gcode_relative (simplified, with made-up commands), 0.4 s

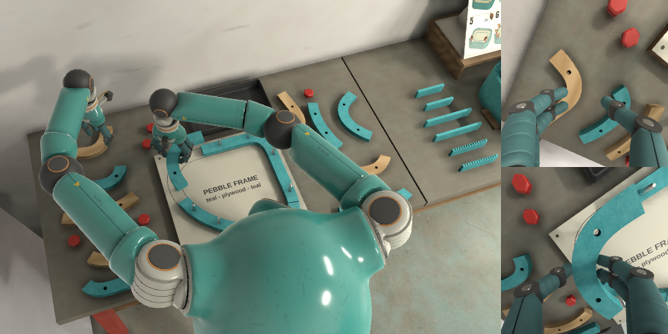R 472 161 116, -1 0 -100, -42 -91 1, 31, tips 0 -24 145, 12 24 146, -12 24 146. L 604 360 92, -1 -1 -100, -82 -58 1, 48, tips 0 33 146, 12 -32 147, -12 -32 147. Base. Camera -304 185 1325, 49 -16 -86, -25 -97 4

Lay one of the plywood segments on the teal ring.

T1 G91 G1 X-1.1 Y5.2 Z-2.2 A-0.1 B0.0 C-0.2 S15.7
T2 G91 G1 X14.0 Y18.3 Z-22.0 A-0.1 B-0.2 C0.8 S48.0
